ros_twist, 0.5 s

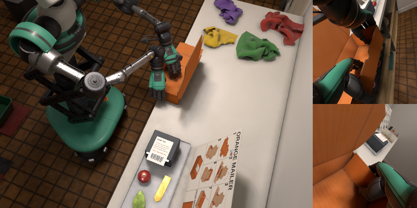R 563 -53 829, 8 6 -100, 30 -95 -3, 25, tips 18 29 123, 22 72 125, 4 66 124, -12 66 121, -27 68 110. L 536 112 820, 0 8 -100, -66 75 6, 96, tips 16 8 123, 21 -106 124, 4 -109 125, -12 -107 122, -28 -104 102. Base. Camera 818 -865 2073, -18 51 -84, 94 34 0

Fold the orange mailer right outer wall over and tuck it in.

right_twist: {linear: {x: -0.004, y: -0.008, z: -0.002}, angular: {x: 0.16, y: -0.01, z: 0.00}}
right_gripper: {position: 0.010}
right_thumb: {thumb_x: -0.002, thumb_y: 0.002, thumb_z: -0.001}
right_index: {index_x: 0.000, index_y: 0.000, index_z: 0.000}
right_middle: {middle_x: 0.000, middle_y: 0.000, middle_z: 0.000}
right_ring: {ring_x: 0.000, ring_y: 0.000, ring_z: 0.000}
right_little: {little_x: 0.000, little_y: 0.000, little_z: 0.000}
left_twist: {linear: {x: 0.000, y: 0.000, z: 0.000}, angular: {x: 0.00, y: 0.00, z: 0.00}}
left_gripper: {position: 0.096}
left_thumb: {thumb_x: 0.000, thumb_y: 0.000, thumb_z: 0.000}
left_index: {index_x: 0.000, index_y: 0.000, index_z: 0.000}
left_middle: {middle_x: -0.001, middle_y: 0.006, middle_z: 0.002}
left_ring: {ring_x: 0.000, ring_y: 0.000, ring_z: 0.000}
left_little: {little_x: 0.000, little_y: 0.000, little_z: 0.000}
cmd_vel: {linear: {x: 0.000, y: 0.000}, angular: {z: 0.000}}
